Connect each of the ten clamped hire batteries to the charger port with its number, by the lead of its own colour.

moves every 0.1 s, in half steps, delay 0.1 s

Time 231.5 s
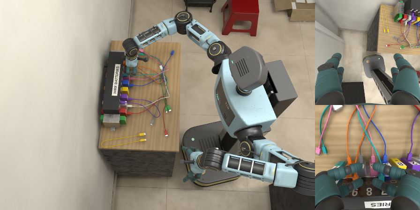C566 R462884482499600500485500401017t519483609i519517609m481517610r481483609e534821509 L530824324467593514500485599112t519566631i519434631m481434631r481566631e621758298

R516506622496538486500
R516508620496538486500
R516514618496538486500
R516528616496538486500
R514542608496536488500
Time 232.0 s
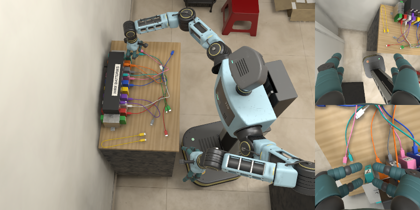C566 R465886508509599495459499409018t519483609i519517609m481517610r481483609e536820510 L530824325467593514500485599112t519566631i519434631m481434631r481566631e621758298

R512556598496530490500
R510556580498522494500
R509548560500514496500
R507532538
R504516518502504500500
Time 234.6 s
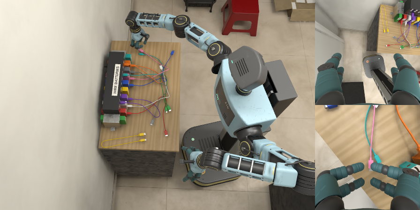C566 R475898528516598489437501423007t519488610i519512609m481512610r481488609e539822512 L530824325467593514500485599112t519566631i519434631m481434631r481566631e621758298

R602514494516532518500t500505500i500495500m500494500r500505500
R592544494516534516500t500505500i500495500r500505500
R572564493512530514500t500502499i500498499m500498499r500502499
R550572497508522510500t500506495i500491493m500491493r500509493
R532566499t500505496i500493495m500493494r500507495
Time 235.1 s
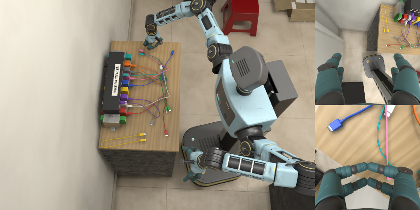C566 R493905528502600499421501439000t519494610i519507610m481506610r481493610e554806519 L530824324467593514500485599112t519566631i519434631m481434631r481566631e621758298

R518550498502506502500t500502499i500497498m500497498r500503498
R510532498i500498499
R504516498t500501500i500498499m500498499r500502499
Rt500501499m500498498
Ri500498498r500502498
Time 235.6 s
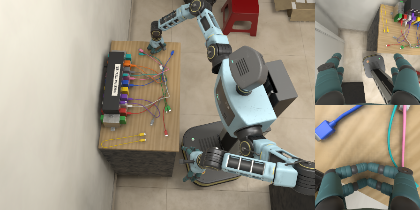C566 R495914528500600500418500442000t519494609i519507609m481505609r481493609e553809519 L530824325467593514500485599112t519566631i519434631m481434631r481566631e621758298

hold
Rt500501499m500498498
Rr500501499
Rt500500499
Ri500499499
hold
R502498498t500501499
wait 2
Rt500500499m500500499r500501499
Rt500496501i500504500m500505500r500496500
Rt500490500i500509500m500511500r500491500
Rt500489500i500511500m500512500r500489500
Rt500493500m500508500r500492500
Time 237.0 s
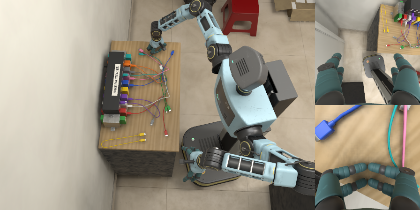C566 R495915527500600500418500442009t519487609i519512609m481512609r481487609e553809519 L530824325467593514500485599112t519566631i519434631m481434631r481566631e621758298

Ri500504500r500496500
Rr500499500
R502496498
R502494498
R502490498t500501500i500499500m500499500r500501500
R502480500
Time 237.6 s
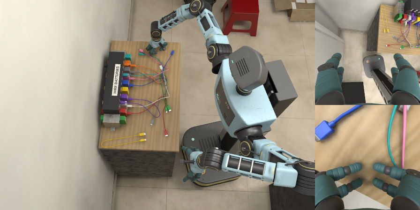C566 R495914527500600500418500442019t519482609i519518609m481518609r481482609e553809519 L530824325467593514500485599112t519566631i519434631m481434631r481566631e621758298

R502466500
R494448500498496498500
R480430498494488494500
R458426497488478490500
R428442497482470486500
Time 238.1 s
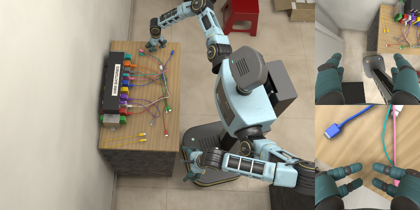C566 R493904527502600498421501439017t519483609i519517609m481517609r481483609e554806519 L530824325467593514500485599112t519566631i519434631m481434631r481566631e621758298

R410464496480464482500
R402484496480464480500
R410494492484470482500
R428498489488478486500
R452498487
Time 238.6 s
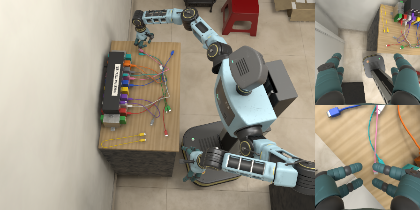C566 R475898527516598486438500422017t519483609i519517609m481517609r481483609e533826507 L529824325467593514500485599112t519566631i519434631m481434631r481566631e621758298

R476496490500494496500
hold
R500500498502498500500
hold
hold
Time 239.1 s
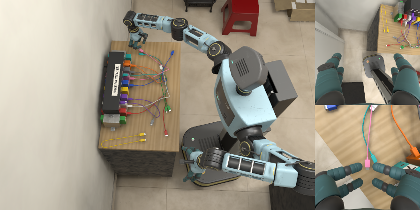C566 R470898526520597486441500419017t519483609i519517609m481517609r481483609e527828502 L530824325467593514500485599112t519566631i519434631m481434631r481566631e621758298

R506510494
R512524490
R522548486
R524564484
R520566486
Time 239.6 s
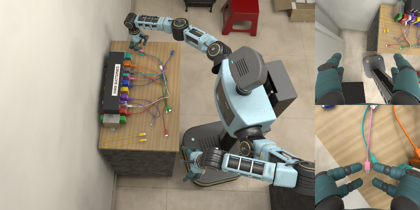C566 R472904524520597486441500419017t519483609i519517609m481517609r481483609e529830503 L530824324467593514500485599112t519566631i519434631m481434631r481566631e621758298

R512558490
R506542494
R502528496
R502514500
Rt500505500i500495500m500496501r500504501
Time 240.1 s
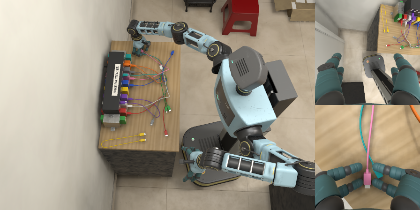C566 R474914523519597486441500419017t519483609i519517609m481516608r481483608e528834499 L530824324467593514500485599112t519566631i519434631m481434631r481566631e621758298

hold
Rt500505500
Rt500505501i500495501m500502502r500498502
Rt500505500
Rt500505500i500495500
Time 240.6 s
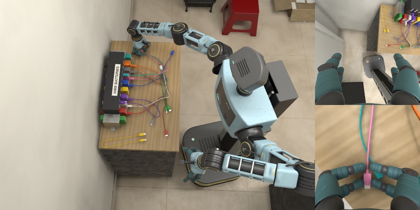C566 R474914523519597487441500419004t519490609i519511609m481514608r481485608e528834499 L530824324467593514500485599112t519566631i519434631m481434631r481566631e621758298

Rt500505500i500495500
Rt500500499i500499499m500501501r500499501
Rt500501498i500498497m500498500r500502500
Rt500500499i500499498m500499501r500501501
Rt500501499i500498498m500498501r500502501
Ri500499499m500499501r500501501
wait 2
R502500500
R502492500
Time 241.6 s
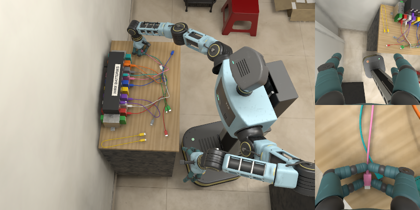C566 R474914523519597487441500419000t519494608i519507608m481514607r481485607e528834500 L530824324467593514500485599112t519566631i519434631m481434631r481566631e621758298

R502480500
R504468500
R504464498
R504466498
R504478498
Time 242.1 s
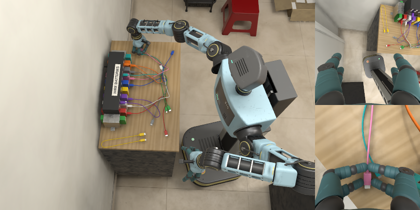C566 R474909523519597486441500419000t519494608i519507608m481515608r481485608e531832503 L530824325467593514500485599112t519566631i519434631m481434631r481566631e621758298

hold
R502496498
hold
hold
hold
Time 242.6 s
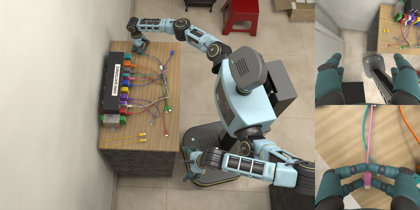C566 R474908523520597486441500419000t519494608i519507608m481515608r481485608e531831504 L530824325467593514500485599112t519566631i519434631m481434631r481566631e621758298

R514498502500502500500
R528498507500506500500
R550498513500518500500
R566498515498530500500
R578502520498540500500
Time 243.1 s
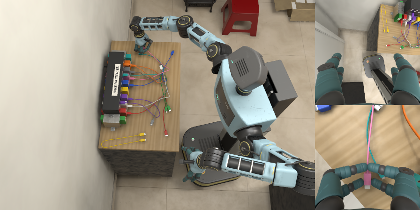C566 R480908525518597485434500425000t519494608i519507608m481515608r481485608e539828510 L530824325467593514500485599112t519566631i519434631m481434631r481566631e621758298

R582506520498544500500
R574514515498536500500
R558522511498524500500
R536526507
R520524504
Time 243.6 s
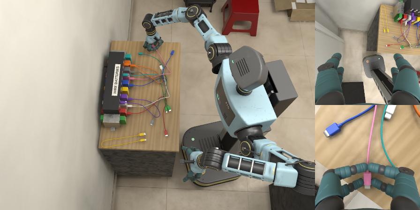C566 R494912528514597480419500442000t519494608i519507608m481514608r481485608e548820516 L530824325467593514500485599112t519566631i519434631m481434631r481566631e621758298

R510514502500502500500
R504506500
hold
hold
hold
Rt500499500i500500499m500499500r500501500
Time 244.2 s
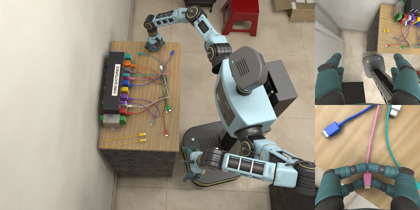C566 R495913529514597480418500442000t519494608i519508608m481514608r481485608e548820516 L530824325467593514500485599112t519566631i519434631m481434631r481566631e621758298

Rt500495500i500504500m500501500r500499500
Rt500491501i500508501m500502501r500498501
Rt500491501i500509501
Rm500502501r500498501
Rm500503501
hold
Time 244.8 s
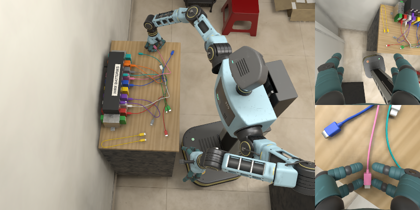C566 R495913529514597480418500442017t519483609i519517609m481516608r481484608e548820516 L530824324467593514500485599112t519566631i519434631m481434631r481566631e621758298

Rm500503502r500498502
R502496498
R502492498
R504482500r500498502
R502468500m500500501r500499500
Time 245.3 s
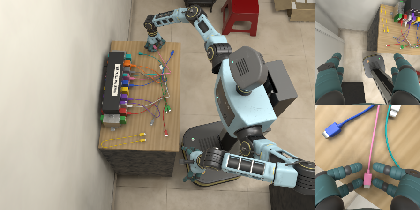C566 R495912529514597480418500442018t519483609i519517609m481518610r481482610e549819517 L530824325467593514500485599112t519566631i519434631m481434631r481566631e621758298

R502448498502494500500t500501499i500498499m500497498r500502498
R498426496504486502500t500503498i500495497m500494496r500506496
R492410494506472506500t500501499i500498499m500497498r500503498
R486402492508456510500t500503499i500496498m500495498r500505498
R472414485510444512500t500499502i500501502m500501502r500499502
